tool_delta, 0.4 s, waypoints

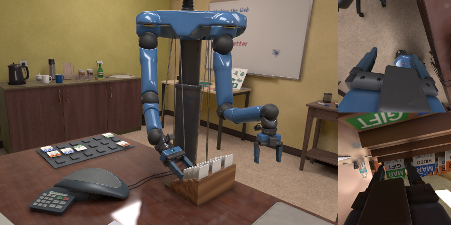R 88 509 995, 60 41 -69, 75 0 66, 61. L 471 511 1152, 5 99 -9, -99 4 -11, 94. Base. Camera 598, 1 25 97, 100 -3 0

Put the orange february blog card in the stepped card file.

R549515360498545495500 L500500500 B500500500
